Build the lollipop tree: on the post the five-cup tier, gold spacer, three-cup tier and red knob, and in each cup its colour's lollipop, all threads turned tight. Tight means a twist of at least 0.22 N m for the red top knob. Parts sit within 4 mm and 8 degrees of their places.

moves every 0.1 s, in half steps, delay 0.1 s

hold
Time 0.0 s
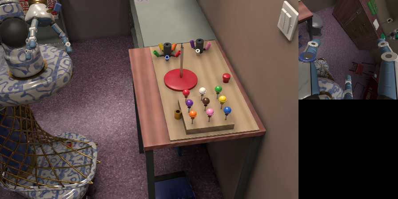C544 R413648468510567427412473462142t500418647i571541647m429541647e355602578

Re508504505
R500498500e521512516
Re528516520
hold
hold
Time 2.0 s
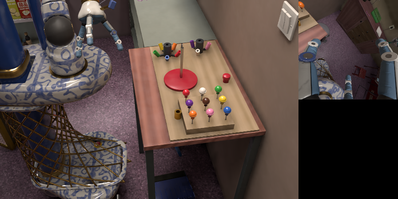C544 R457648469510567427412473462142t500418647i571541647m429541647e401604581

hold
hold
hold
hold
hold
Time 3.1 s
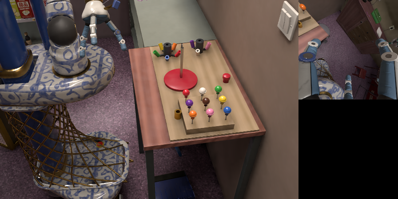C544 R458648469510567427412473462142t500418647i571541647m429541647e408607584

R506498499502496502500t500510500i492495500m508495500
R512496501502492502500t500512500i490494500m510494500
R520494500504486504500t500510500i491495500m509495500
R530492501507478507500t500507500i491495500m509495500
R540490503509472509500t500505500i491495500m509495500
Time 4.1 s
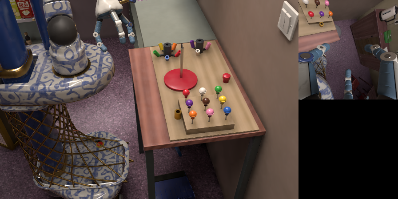C544 R477646472528578444440468426089t500443647i544525647m456525647e407592569

R555502509509464511500t500508500i490494500m510494500e520470458
R557506511509464511500t500508500i490494500m510494500e520470454
R557512511509464511500t500508500i490494500m510494500e515468446
R556514515507464511500t500511499i495497499m505497499e513466439
R558516517507462511500t500512499i496498499m504498499e512468435
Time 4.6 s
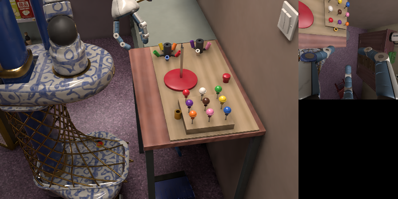C544 R491648475534585459469469410061t500454647i530517647m470517647e411586559

R558520519507464511500t500509500i499499500m501499500e516470430
R558526523507464511500t500505499i490494497m510494497e520474428
R557528527507464511500t500501500i499500500m501500500
R557532531507464513500t500502500i498499500m502499500
R557534535507464513500t500513497i488493496m512493496
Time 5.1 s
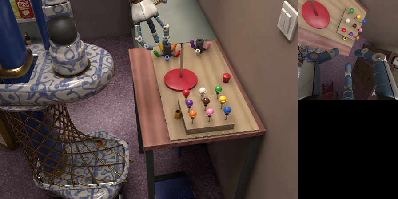C544 R506655483533591476504474404045t500465646i525514646m475514646e417578540

R555538537507464511500t500503501i502501501m498501501
R554542542507464511500t500499501
R552546544505464514500
R550548548505464514500
R547550552505464512500i502501500m498501500
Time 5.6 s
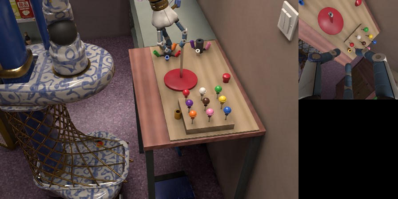C544 R520666494526596492539481410045t500469647i526515647m474515647e427576513

R540548551503468512500
R532542543503474510500
R525532534503478508500
R514520523502486504500
R507512513502492502500
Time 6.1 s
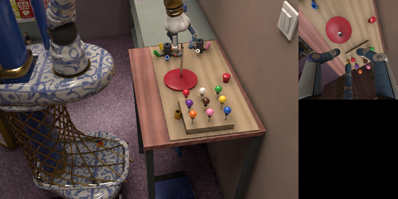C544 R529677506518598500562489423047t500468647i528516647m472516647e443583495

hold
hold
hold
hold
hold
R499496506498496500500
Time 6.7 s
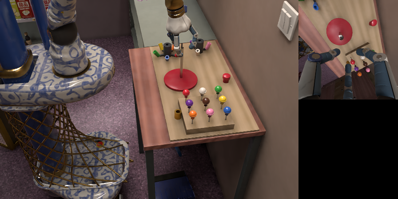C544 R529678507517599501564490424048t500468647i528516647m472516647e445584494

R497494514498490500500
R496488524498482498500
R495482535498476498500
R492478547498470498500e492496505
R490478553498464500500
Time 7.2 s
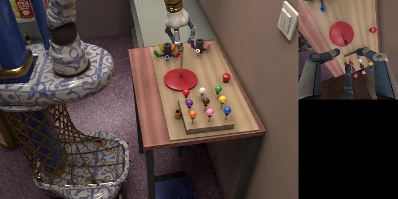C544 R528675513518598502575487435048t500468647i528516647m472516647e443583495

R490480553496462500500
R490486553496462498500
R490500553498462498500
R490514551498462498500
R492526549496464500500
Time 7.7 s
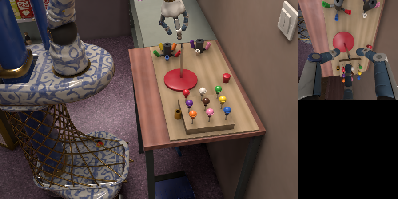C544 R526672528518598505592485465048t500468647i528516647m472516647e443582497

R492534549496462500500
R492538547498462498500
R492536547498462498500e529516489
R490536549496462498500e533518491
R492536547496464498500
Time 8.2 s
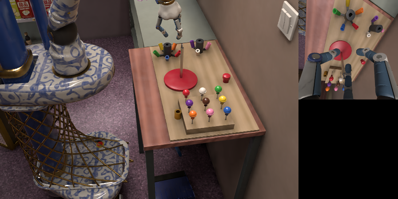C544 R523681541517598507599483500048t500468647i528516647m472516647e449586496

R492536547498464498500
R492536547498462498500
R492536547496462498500
R492536549496464498500
R490536549498464500500
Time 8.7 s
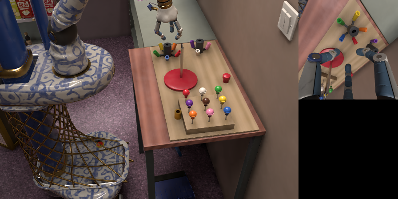C544 R520692555515598510591482537048t500468647i528516647m472516647e461592497

R490536547498462500500
R494538543496464498500e541528509
R493538541496468498500
R495538533498476498500
R496536520500484498500
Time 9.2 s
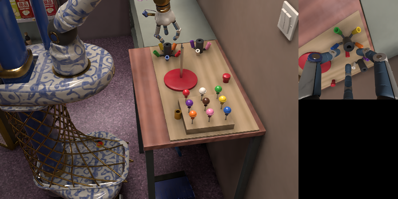C544 R518702566512599511576484562048t500468647i528516647m472516647e471598500

R497530510500492500500
R498520504500496500500
hold
R500502500
hold
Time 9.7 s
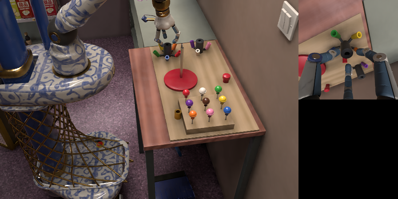C544 R518707568512599512572483567048t500468647i528516647m472516647e475601502

hold
hold
R502504498
R504510498500498500500
R504520498
R504526498500498500500
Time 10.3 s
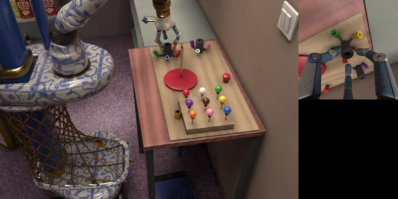C544 R518709567512599512572483568048t500468647i528516647m472516647e475602502

R502528500
R502528500t500503500i497499500m502499500
R500522500t500505500i496498500m504498500
R500514500t500505500i496498500
Rt500505500i496497500m504498500
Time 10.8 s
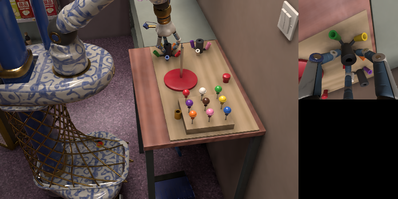C544 R519716567512599512571483568042t500472647i525515647m475515647e479605504

Rt500501500i496497500m504497500
Rt500499500i500499500m504497500
Rm504497500
Rm505498500
Rm505498500
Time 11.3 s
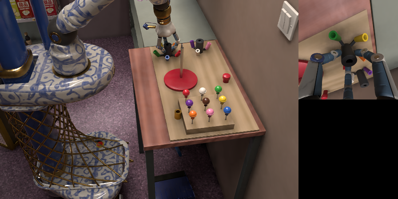C544 R519716567512599512571483568036t500472647i524514647m480511647e479605504

Rt500504499i494497498m505498498
R500492500t500509497i488494495m510494495e499502494
R500484498t500512496i484492494m513492493e495498492
R500472496500506500500i486492494m512493493e487488493
R499464494500512500500
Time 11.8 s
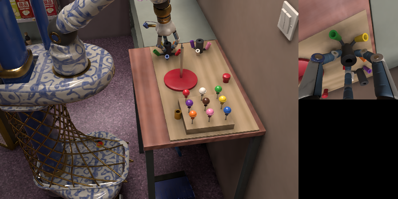C544 R519714567512599512572483568032t500474647i522513646m482510646e478605503

R501458490500520500500t500512495i487491494m513494493
R503460486500528500500t500513495i485490493m515493493
R505464484500534500500t500515494i483489492m516492492
R504468482500538500500i481489491m516491491
R504468482500538500500
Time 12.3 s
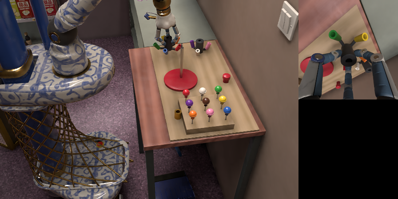C544 R520704564515599508586483548031t500474646i522512646m483510645e472598503

R504468482500538500500
R504468482500538500500
R504468482500538500500e478482506
R502468482500536500500
R504468482500536500500
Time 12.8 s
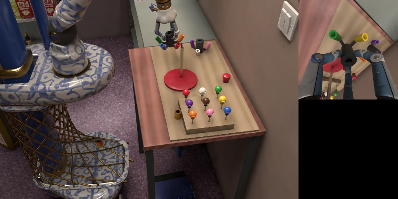C544 R521695558517599502598483512031t500474646i522513646m483510645e463591505

R504468482498538502500
R504468482498538500500
R504468482500538500500
R502468482500538500500t500516493i482488491m516491492
R504468482500536500500
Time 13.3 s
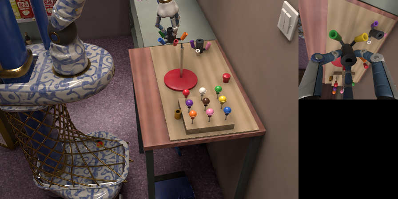C544 R522687553516599497597483480031t500474646i522513646m483510645e458587508

R504468482500536500500
R504468480500538500500
R504468482500538500500e492496503
R504470482498538500500
R504468480498538500500
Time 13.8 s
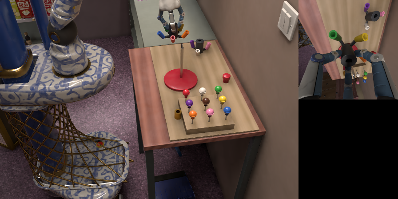C544 R523679548514599491584483448031t500474646i522513646m483510646e454585510

R504468482500536500500
R505468484500536500500
R506470481500538500500
R504470482500538500500
R504468480500538500500
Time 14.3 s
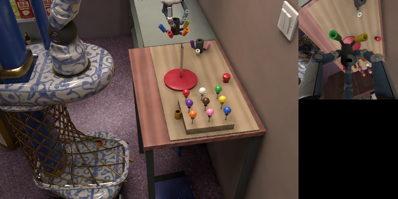C544 R525671543510599486561483422031t500474646i522513646m483510646e452583512

R504468482500536502500
R504468482498536502500
R504470482498538500500
R506476477500538500500i483487490m515491492
R506482475500538500500
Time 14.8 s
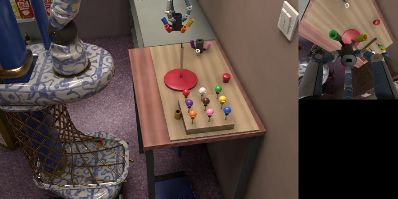C544 R526662538504599483530483406031t500474646i522513646m483510646e452583513

R508492471500536500500
R507498469500536500500
R509504465498538500500e513508489
R509506463498538500500e515510487
R509508465500534500500
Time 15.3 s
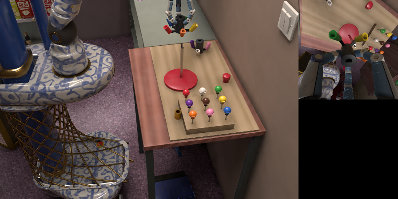C544 R528662529498598482496482402031t500474646i522512646m483510646e454584512

R507508465500532500500
R505510467498524500500
R505512469500516500500
R504510478500508500500
R503506488
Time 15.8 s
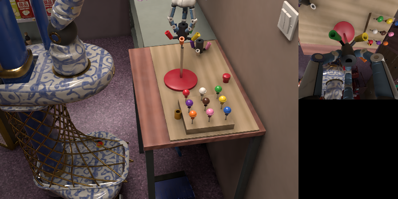C544 R530664521494598484474483405031t500474646i522512646m483510646e457586509

R502502496
hold
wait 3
R500500500
R500502498502502498500
R498506498504502498500
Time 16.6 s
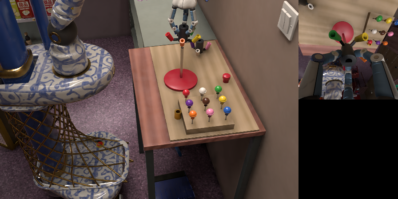C544 R530665520495599484473483405031t500474646i522512646m483510646e457586509

R496508498506500497500
R496508498506500496500
R496508498506502496500i483487491m514492493
R496510498
R500510498
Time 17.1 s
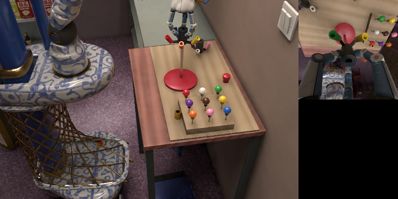C544 R529668519497599488472488405031t500474646i522512646m483510646e455585508

R500510500
R500510500
R500510500
R500510500
R500510500
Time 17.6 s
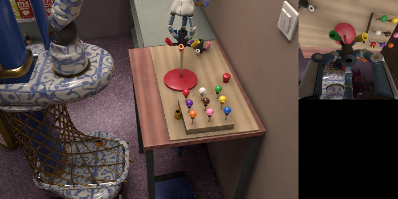C544 R529671519497599488472488405031t500474646i522512646m483510646e455586508

R500510500
R500510500
R500510500
R500510500
R500508500
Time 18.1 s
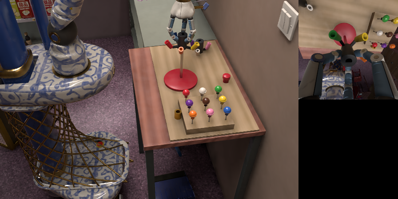C544 R529674519497599488472488405031t500474646i522512646m483510646e456586507

hold
R500500500
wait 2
R500508500t499514494i486489493m509494496
R500522500t499511495i489491495m507495497
R500540500494500501500t500509496i491492496m506496498
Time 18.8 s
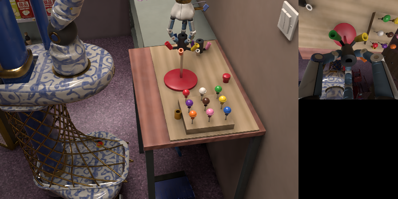C544 R529675519497599488472488405031t500474646i522512646m483510646e457587507

R500552502488500503500t500508497i492492497m505497498
R502558504479500508500t500507498i493493497
R503558506469500511500i494494497m504498498e558536523
R503558506463500511500t500506498
R503558506463500511500i494494497
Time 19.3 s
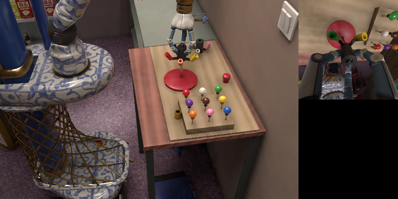C544 R529689520492596473473472408033t500474646i523513647m482511647e466592510

R502562504467500509500t500505499
R502562502473500508500t500504499i494495497m505497498
R500558498484500505500i493496497
R500554498492500503500
R498542496t500502500i493497497
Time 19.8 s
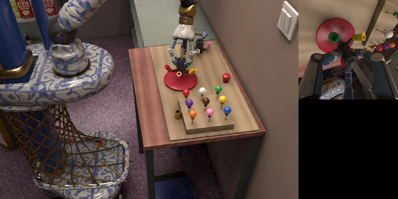C544 R530704521485586451476448418034t500475645i524512647m479512648e480604520

R498532496
R500520496e508510495
R500512496e505508494
hold
hold
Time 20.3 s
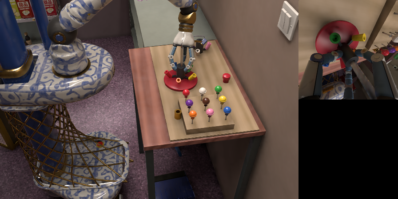C544 R530711521485585450476447418034t500476644i524514647m479514648e483608521

hold
Rt500500501i492496497
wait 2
R497506494500492500500
R497506494500486500500i494497498m505496498
Ri498499499m502499499
R498504496498496502500t500499500i501500500m500501500
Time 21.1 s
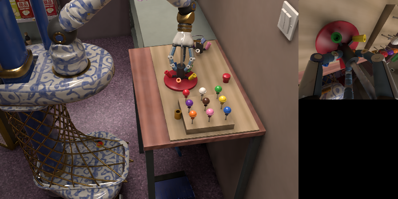C544 R530711521489585449481448417035t500476644i523515647m479513647e482607521

Ri502500500m499501500
Rt500498500i502500500m499501500
R498502496500500500500t500497500i502501500m498502500
Rt500496501i503501500m497502500
Rt500496501i502501500
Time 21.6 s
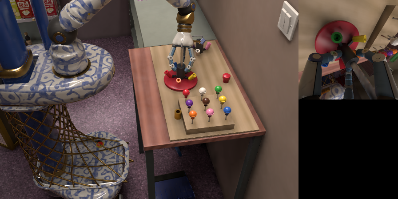C544 R530712520489585448482447417041t500473644i526516647m476516648e482607521

R500492498
R500482498t500498500
R496464498502500500500
R492450495504500498500t500496502i498498500m500498499
R479440486505502494500t500501501i495496498m506495497
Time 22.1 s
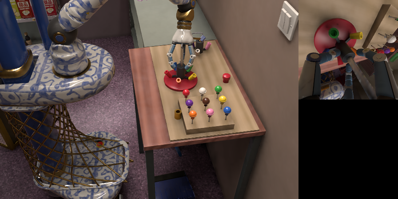C544 R529706520489585449482448417046t500469645i527517647m475516648e480605520

R462436475509502491500t500504499i493495497m509493496
R442436461515504487500t500507498
R432442454521504484500t500505499i495497499m503498499
R435454443523504482500t500504499i496497499m502499499
R446470436523506482500t500497501i504502502m493504502
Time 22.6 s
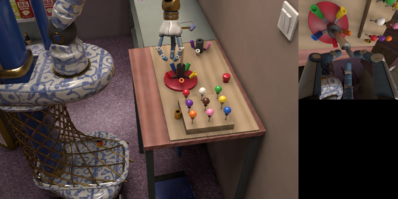C544 R517691511499592461475462411030t500473645i519511644m483510644e459587514

R470498426523506482500t500497502i506504503m492505503
R491522418523504482500t500498502
R506538409523504482500t500500501i503502501e490502455
R514548406520506480500e507512439
R518552406520506480500e514518431
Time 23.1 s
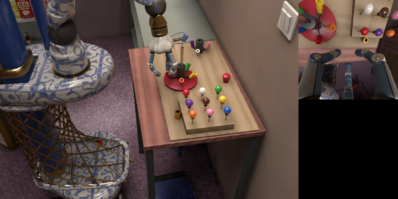C544 R513695490513597481466487407041t500471647i524515647m475514647e442580507

R518554406520504480500
R516554410520504480500
R513554419519504482500
R511552437515502487500
R509546459509502489500
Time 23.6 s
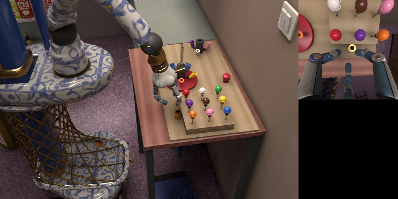C544 R518709468528596499461510408042t500471647i525515647m475515647e446588485

R504534482503500494500
R501522494502500498500
R500510500
hold
hold
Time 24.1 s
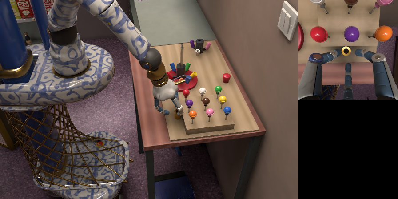C544 R519716464532595502462515409042t500471647i525515647m475515647e447594475

hold
hold
R502504502
R502508504
R504516506
R505522508
